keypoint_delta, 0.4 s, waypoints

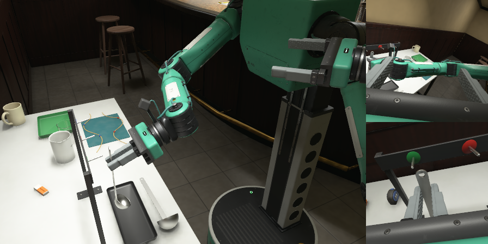R -182 458 559, -85 36 -39, -42 1 91, 15. L 214 195 578, -85 7 52, 50 -22 84, 110. Camera 749, 0 52 85, 100 1 0

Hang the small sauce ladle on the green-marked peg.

R502500491494499513506499486 L499500501501500500501499500
